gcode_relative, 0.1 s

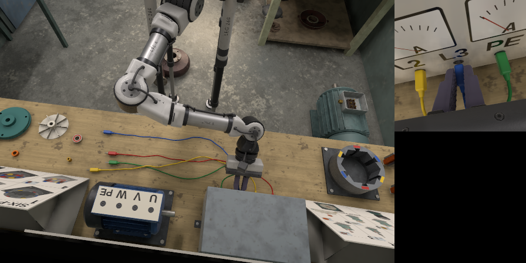R 754 254 54, 69 0 -73, 0 -100 -1, 12. Camera 966 106 854, -46 -2 -89, -12 99 4

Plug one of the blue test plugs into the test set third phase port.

G91 G1 X2.9 Y0.1 Z0.1 A0.0 B0.0 C0.0 S0.0
